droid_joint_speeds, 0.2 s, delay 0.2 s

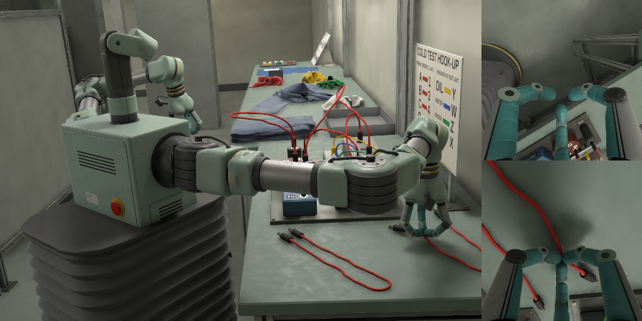R joints 83 81 -79 91 126 -115 -42, 410 -559 16, 1 -1 -100, 2 100 -1, 4, tips 0 -10 132, 9 5 132, -9 5 132. L joints 109 57 -87 116 134 -119 -41, 472 291 151, 25 4 -97, 74 64 22, 22, tips 0 19 133, 17 -9 133, -16 -10 133. Torso joints 236. Base. Camera -647 -985 561, 70 65 -29, 66 -75 -8

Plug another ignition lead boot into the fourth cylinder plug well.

[-0.08, 0.03, 0.01, 0.34, -0.07, 0.11, -0.24, 1.00, 0.000, 0.000, 0.000, -0.002, -0.004, 0.007, 0.000, 0.000, 0.000, 0.00, 0.00, 0.00, 0.00, 0.00, 0.00, 0.00, 0.84, 0.000, 0.000, 0.000, 0.000, 0.000, 0.000, 0.000, 0.000, 0.000, 0.000, 0.000, 0.000, 0.00]
